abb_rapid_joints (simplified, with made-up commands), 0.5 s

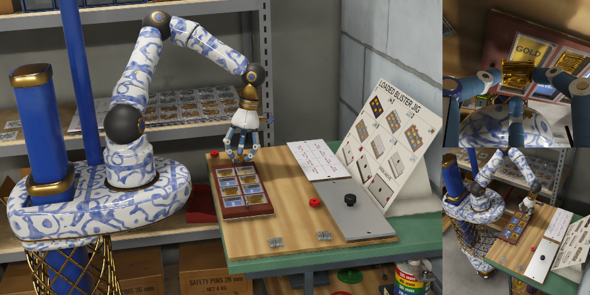R joints -69 45 -68 115 41 68 82, 391 104 90, -23 -8 -97, -20 -97 12, 38, tips 0 -27 147, 25 15 147, -21 12 146. Torso joints 542. Base. Camera 195 -1430 766, 8 92 -39, 99 -12 -6
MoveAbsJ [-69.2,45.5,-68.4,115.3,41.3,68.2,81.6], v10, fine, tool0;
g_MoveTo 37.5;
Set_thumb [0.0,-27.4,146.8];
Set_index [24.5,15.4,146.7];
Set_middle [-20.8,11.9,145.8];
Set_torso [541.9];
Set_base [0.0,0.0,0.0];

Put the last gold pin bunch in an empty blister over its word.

MoveAbsJ [-64.7,48.7,-68.8,117.5,48.1,68.9,89.7], v60, fine, tool0;
g_MoveTo 22.7;
Set_thumb [0.0,-24.6,146.0];
Set_index [21.0,12.6,145.8];
Set_middle [-20.6,11.8,145.8];
